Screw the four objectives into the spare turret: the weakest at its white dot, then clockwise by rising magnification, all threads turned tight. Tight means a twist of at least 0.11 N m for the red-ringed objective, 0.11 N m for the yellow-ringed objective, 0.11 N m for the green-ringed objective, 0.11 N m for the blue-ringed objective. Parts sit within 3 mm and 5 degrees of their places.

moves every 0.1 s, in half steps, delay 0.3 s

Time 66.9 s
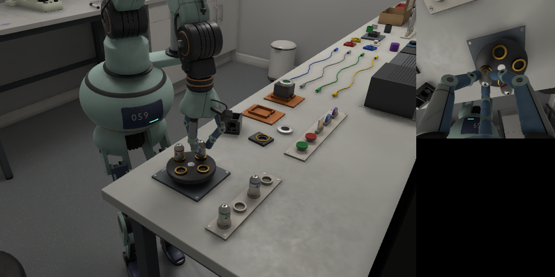C532 R494613427500600500400500495019t500483646i515509646m484509645e463488481

R500498502500562500500
R500498502500524500500
hold
hold
R500498500500496500500t500508496i489495494m509493495
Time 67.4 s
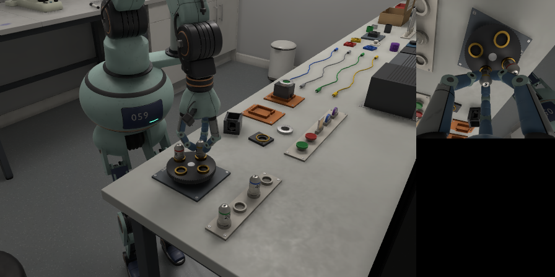C532 R494613427500600500431500573019t500483646i515509646m484509646e463488481

R500498500500492500500t500503499i496498499m503498499
R500498502500474500500t500499500i501501500m499501500
R500498502500452500500t500497500i503502500m498502500
R500500502498426500500t500495500i504502500m496503500
R500500500498404500500t500494500i505503500m495503500
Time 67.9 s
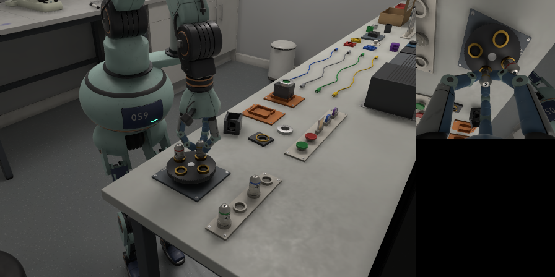C532 R494613427500600500431500572020t500483646i515509646m483509646e463488481

R500500500500394502500m497502500
R500500498500394502500i503501500
R500500500500394500500
R500500500500392500500
R500500500500392500500m499500500
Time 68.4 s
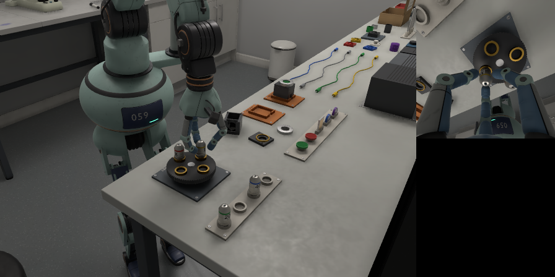C532 R494613428500600500400500508032t500476646i520512646m479513646e463488481

R500500500500394500500
R500500500500392500500
R500500500500392500500
R500500500500392502500
R500500500500394502500m500500501
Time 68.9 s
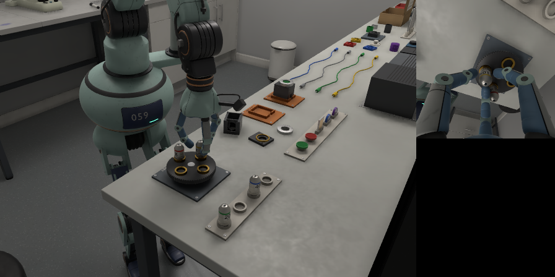C532 R494613427500600500439500421034t500475646i522512646m478513646e463488481

R500500500500394500500
R500500500500392500500
R500500500500392500500
R500500500500392500500
R500500500500394500500
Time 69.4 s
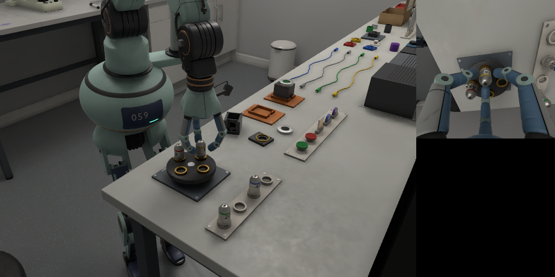C532 R494613427500600500534500406034t500475646i522512646m478513647e463488481

R500500500500394502500
R500500500500392502500
R500500500500390500500
R500500500500392500500
R500500500500392500500
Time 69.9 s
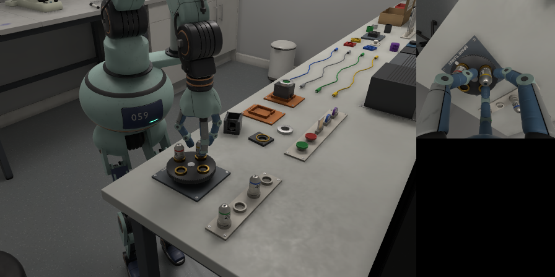C532 R494613427500600500597500477034t500475646i522512646m478513647e463488481

R500500500500392500500
R500500500500394500500
R500500500498392500500
R500500500498392500500
R500500500500392500500
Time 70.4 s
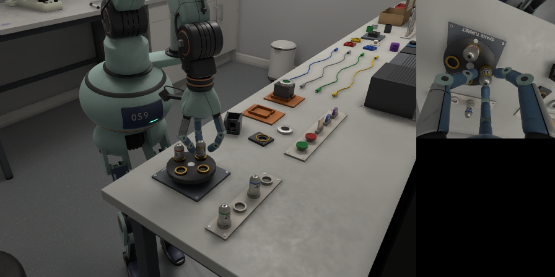C532 R494613427500600500571500570034t500475646i522512646m478513647e463488481

R500500500500398500500
R500500500500438500500
R500500500500478500500
hold
hold
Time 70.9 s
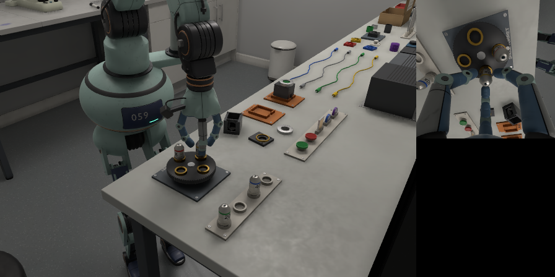C532 R494613427500600500480500598034t500475646i522512646m478513647e463488481

R500500500500504500500t500504500i496498500m505497500
R500500500500506500500
R500500500500508500500t500504500
R500500500500512500500t500504500i496498500m505498499
R500500500500524500500t500501500i499500500m502499499
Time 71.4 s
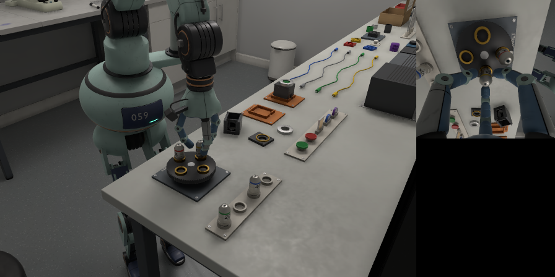C532 R494613427500600500471500596033t500476646i521512646m478512647e463488481

R500500500500540500500t500504499i495497498m506497498
R500500500500568500500t500507497i490494495m511493495
R500500500500594500500t500506497i492495496m509494495
R500500500500604500500t500507497i491495496m510493495
R500498498500608500500t500508497i489495495m511492494
